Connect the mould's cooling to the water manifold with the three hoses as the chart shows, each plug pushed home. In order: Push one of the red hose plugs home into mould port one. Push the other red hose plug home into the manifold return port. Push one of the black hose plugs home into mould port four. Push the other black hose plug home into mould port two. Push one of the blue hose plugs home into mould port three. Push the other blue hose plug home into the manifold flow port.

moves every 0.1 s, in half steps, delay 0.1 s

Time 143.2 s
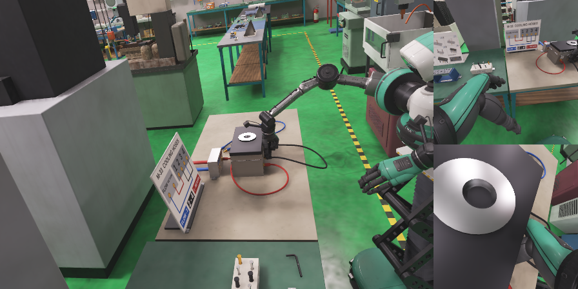C527 R537706611489594468523534591010t514533624i524557625m506559625r490543556l478541551e612617619 L610653463496586550600500508096t515512623i521394624m504394625r487393622l472396602e716616413

hold
hold
R496502499500500500500
hold
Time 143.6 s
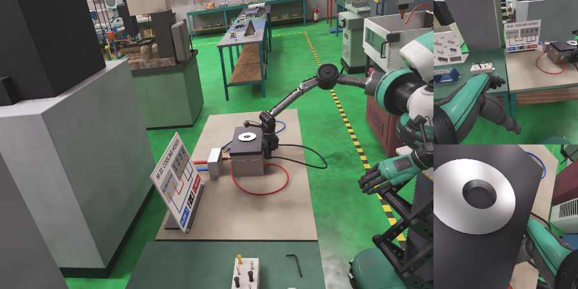C527 R537706611488594468523534591010t513534624i524558626m506559625r490543556l478541551e612617620 L609653463496586550600500508096t515512623i521394624m504394625r487393622l472396602e716616413

hold
hold
hold
R498500500500500500500
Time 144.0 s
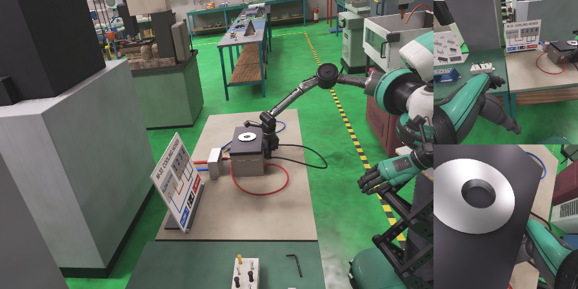C527 R537706611488594468523534591010t513534624i524557626m506559625r490543556l478541551e612617620 L609653463496586550600500508096t515512623i521394624m504394625r487393622l472396602e715616413

hold
hold
hold
R500500500500500500500
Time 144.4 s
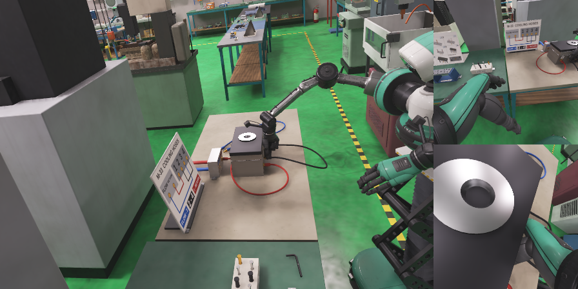C527 R537706611488594468523534591010t513533624i524557626m506559625r490543556l478541551e612616621 L609653463496586550600500508096t515512623i521394624m504394625r487393622l472396602e715616413

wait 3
Rt503522491i498489495m500490495
Rt501510497i499495498m500495498
Rt500499500i500501500m499500500
Rm499501500
Rt500499500i500502500m500502500
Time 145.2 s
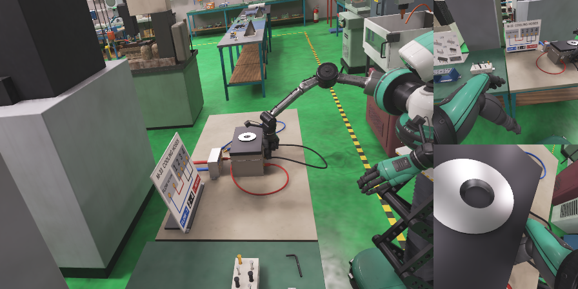C527 R537706611488594468523534591013t513531624i524558625m506560625r490543556l478541551e612616621 L609653463496586550600500508096t515512623i521394624m504394625r487393622l472396602e715616413

Rt500499500i500502500m500502500
Rt500498500i500503500m500503500
Rt501497500m500502500
hold
R510500498499496496500
